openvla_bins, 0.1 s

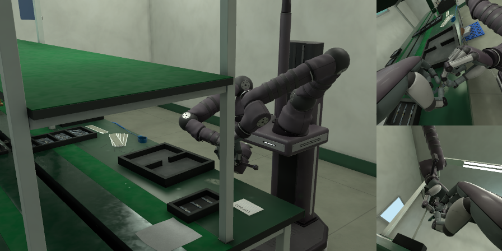R 164 137 1545, -33 28 -90, -3 -96 -29, 0, tips 17 32 121, 17 47 123, 7 38 65, -9 36 57, -23 36 52. L 158 147 1538, 0 94 35, 90 15 -40, 3, tips 17 -28 121, 17 -55 123, 7 -37 68, -9 -35 59, -22 -35 53. Camera 671, -2 -96 -29

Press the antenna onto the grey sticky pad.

128 128 128 128 128 128 0 128 128 128 128 128 128 128 128 128 128 128 128 128 128 128 128 128 128 128 128 128 10 128 130 128 128 126 128 128 128 128 128 128 128 128 128 128
